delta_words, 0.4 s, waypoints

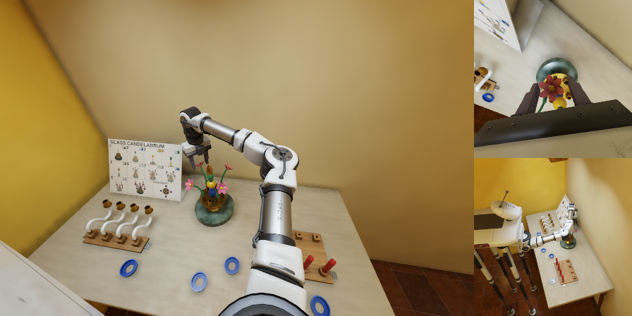R -168 464 551, 1 100 0, 80 -1 60, 54. Base. Camera 1485, 0 62 79, 100 0 0

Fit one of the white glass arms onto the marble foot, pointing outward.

R left 12 up 39 near 6 cw 2 close 4 B500500500
